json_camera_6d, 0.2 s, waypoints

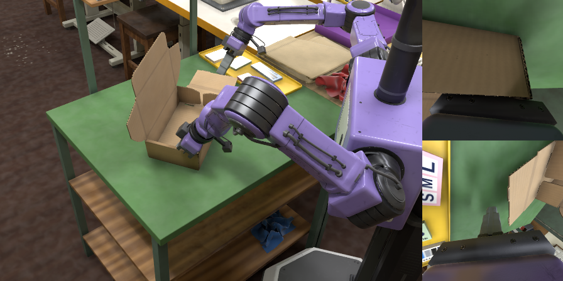R 36 -237 1534, -49 82 31, -29 18 -94, 0. L -99 34 1271, -55 43 72, -32 68 -65, 0. Base. Camera 884, 3 -76 -65
{"right": {"position": [0.036, -0.237, 1.534], "rotation": [0.825, 0.546, -0.145, -0.286, 0.183, -0.941], "gripper": 0.000}, "left": {"position": [-0.099, 0.034, 1.271], "rotation": [0.772, 0.591, 0.234, -0.324, 0.683, -0.654], "gripper": 0.000}, "base": [0.000, 0.000, 0.000]}

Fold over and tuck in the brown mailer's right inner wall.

{"right": {"position": [0.025, -0.205, 1.533], "rotation": [0.839, 0.526, -0.140, -0.298, 0.228, -0.927], "gripper": 0.000}, "left": {"position": [-0.102, 0.041, 1.279], "rotation": [0.751, 0.610, 0.253, -0.319, 0.671, -0.669], "gripper": 0.000}, "base": [0.000, 0.000, 0.000]}
